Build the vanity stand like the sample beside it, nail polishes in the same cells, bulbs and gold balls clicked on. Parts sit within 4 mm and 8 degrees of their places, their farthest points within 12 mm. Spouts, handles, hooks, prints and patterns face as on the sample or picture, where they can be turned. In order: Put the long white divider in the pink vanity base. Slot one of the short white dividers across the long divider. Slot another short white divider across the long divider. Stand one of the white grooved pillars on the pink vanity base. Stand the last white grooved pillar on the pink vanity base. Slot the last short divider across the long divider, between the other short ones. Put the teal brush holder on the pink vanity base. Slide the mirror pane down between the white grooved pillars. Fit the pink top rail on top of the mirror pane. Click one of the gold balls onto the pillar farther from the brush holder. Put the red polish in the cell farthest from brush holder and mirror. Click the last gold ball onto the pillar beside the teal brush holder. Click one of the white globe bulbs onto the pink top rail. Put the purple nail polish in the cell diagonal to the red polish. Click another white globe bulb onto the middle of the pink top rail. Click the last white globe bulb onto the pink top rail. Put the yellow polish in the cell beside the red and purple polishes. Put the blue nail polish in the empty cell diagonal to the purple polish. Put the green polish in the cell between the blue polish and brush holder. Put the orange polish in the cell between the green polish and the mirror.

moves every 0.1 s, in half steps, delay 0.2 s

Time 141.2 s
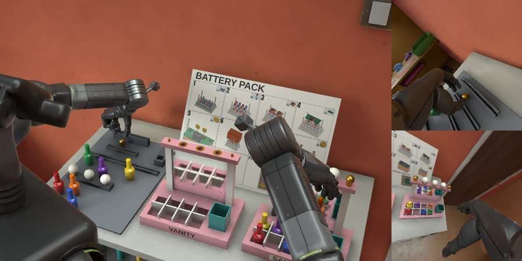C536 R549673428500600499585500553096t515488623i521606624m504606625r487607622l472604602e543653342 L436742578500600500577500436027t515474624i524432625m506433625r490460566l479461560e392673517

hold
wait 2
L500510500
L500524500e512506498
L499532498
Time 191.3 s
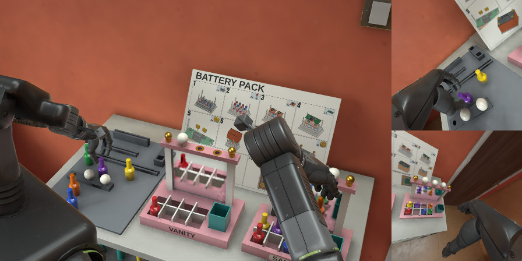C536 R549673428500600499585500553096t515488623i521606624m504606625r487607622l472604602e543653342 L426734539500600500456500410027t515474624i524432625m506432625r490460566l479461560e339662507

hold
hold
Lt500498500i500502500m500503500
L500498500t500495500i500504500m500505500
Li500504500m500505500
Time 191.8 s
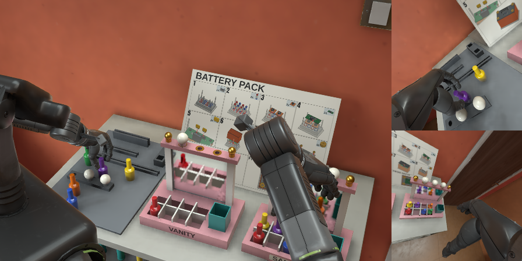C536 R549673428500600499585500553096t515488623i521606624m504606625r487607622l472604602e543653342 L426740539500600500456500410027t515474624i524432625m506432625r490460566l479461560e341663508

Lt500496500i500504500m500505500
Lt500497500i500504500m500505500
Lt500497500i500504500m500505500
Lt500496500i500505500m500505500
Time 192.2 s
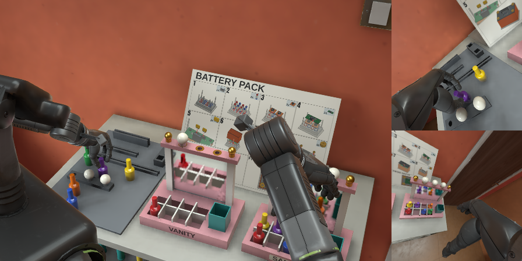C536 R549673428500600499585500553096t515488623i521606624m504606625r487607622l472604602e543653342 L426740539500600500456500410018t515470624i524436625m506437625r490460566l479461560e341663508

Lt500496500i500505500m500505500
Lt500501500i500505500m500501500
Li500505500
Lt500494498i499501499m500503498r500500499
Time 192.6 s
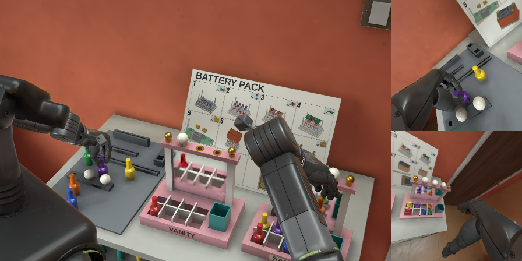C536 R549673428500600499585500553096t515488623i521606624m504606625r487607622l472604602e543653342 L426740539500600500456500410009t516467625i524442625m506443626r490460566l479461560e341663508

Lt501488497i499502499m500506498r500500497l500500498
L499496498t501490498i499500499m500504499l501500497
L499480498t500491498i499503499m500504498r500500497
L501460496i499504498m499505497r500500497l501499497
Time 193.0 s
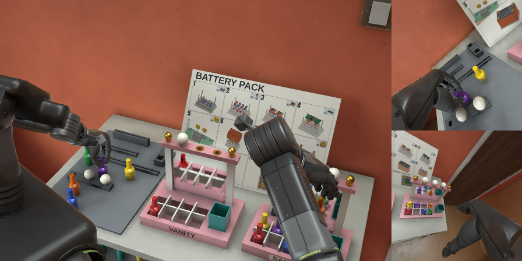C536 R549673428500600499585500553096t515488623i521606624m504606625r487607622l472604602e543653342 L426740539500600500456500410008t515466624i524443625m506444625r490460565l479461559e341663508

L502440487i499505498r500500497
L504430471t500490497r500500497l500500498
L515428448500498500500t501489497m500506498r500500497l500500498
L527434427t501488496i499505498l500500498
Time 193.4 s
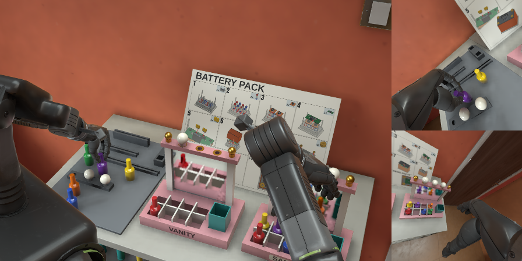C536 R549673428500600499585500553096t515488623i521606624m504606625r487607622l472604602e543653342 L426735538500600500456500410007t516466624i524443625m506444625r490460562l479460556e339662507

L541446415498496501500t501487496i499506498m500507497r500499497l500499498e539472524
L551456411l500499498
L563466415t501488496
L571474421501498502500
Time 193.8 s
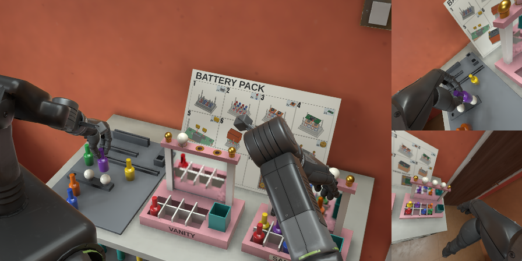C536 R549673428500600499585500553096t515488623i521606624m504606625r487607622l472604602e543653342 L430721525501600500458501409006t515465624i524443625m506444626r490460558l479460553e341659508

L583482429500496500500r499498499l500499499e628470537
L591488439e635470527
L597494450498498501500
L601500461498498501500
